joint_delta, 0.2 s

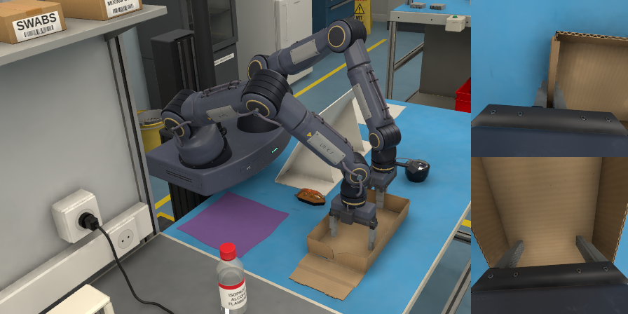R joints -3 68 9 80 -44 44 -51, 534 -87 15, 0 0 -100, 100 4 0, 99. L joints -13 65 -10 84 -20 36 27, 528 112 18, 1 0 -100, 4 -100 0, 8. Torso joints 586. Base. Camera 1032 -1102 880, -59 66 -47, 77 63 -8

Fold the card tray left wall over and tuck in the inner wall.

R502512494500495486504501 L502498503501502505497512 T499 B500500500
